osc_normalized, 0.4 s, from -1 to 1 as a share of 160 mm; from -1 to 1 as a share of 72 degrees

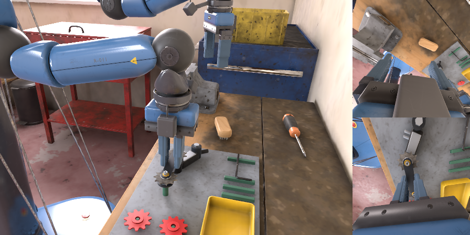R 469 -258 866, 0 0 -100, 98 -21 0, 18. L 575 47 1002, 0 0 -100, 29 -96 0, 94. Base. Camera 491 -740 1202, -3 89 -45, 100 4 2

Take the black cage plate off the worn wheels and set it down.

[-0.001, 0.009, 0.018, 0.000, 0.000, 0.000, 1.00, 0.000, 0.000, 0.000, 0.000, 0.000, 0.000, -1.00, 0.000, 0.000, 0.000]
